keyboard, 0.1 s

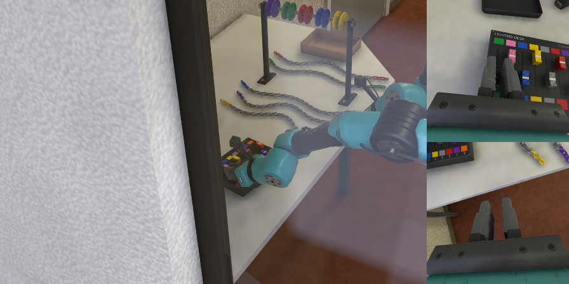R 299 1099 1549, -53 71 47, 66 0 75, 17. L -48 1201 1516, -66 46 60, 67 0 74, 11. Camera 1261, -5 58 81, 100 8 0

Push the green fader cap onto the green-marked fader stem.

L> r2 x11
